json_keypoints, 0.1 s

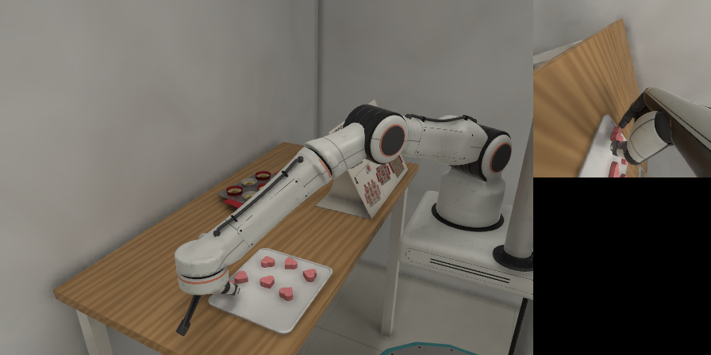R 514 450 910, -12 -66 -74, 98 -19 0, 16, tips 21 40 177, 21 93 178, 9 62 98, -14 58 87, -31 57 79. Base. Camera -13 1084 1558, 48 -77 -42, -86 -51 -4
{"arm": {"points": [528.9, 528.8, 999.5, 496.2, 453.2, 910.4, 532.0, 446.4, 910.4], "thumb": [20.9, 39.9, 177.0], "index": [21.2, 93.4, 178.4], "middle": [9.5, 61.8, 97.6], "ring": [-14.4, 58.1, 86.7], "little": [-30.7, 56.7, 78.6]}, "base": [0.0, 0.0, 0.000]}

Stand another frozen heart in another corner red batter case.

{"arm": {"points": [505.9, 541.1, 998.3, 491.1, 461.1, 909.4, 512.4, 460.0, 909.4], "thumb": [21.2, 44.7, 176.1], "index": [21.6, 88.4, 177.4], "middle": [9.3, 61.7, 97.4], "ring": [-14.7, 58.4, 87.1], "little": [-30.0, 56.4, 78.3]}}
